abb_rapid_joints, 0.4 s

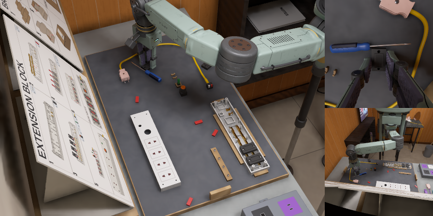R joints -20 103 94 92 77 86 -98, 719 -241 43, -1 -1 -100, 47 -88 0, 25. Torso joints 608. Base. Camera 972 861 1124, -17 -63 -76, -96 28 -2
MoveAbsJ [-20.3,103.0,93.6,91.7,76.6,85.8,-98.5], vmax, fine, tool0;
g_MoveTo 25.2;
Set_torso [607.7];
Set_base [0.0,0.0,0.0];

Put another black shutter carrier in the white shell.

MoveAbsJ [-22.0,105.5,90.9,92.4,74.1,88.2,-97.6], vmax, fine, tool0;
g_MoveTo 19.5;
Set_base [0.1,0.0,0.0];
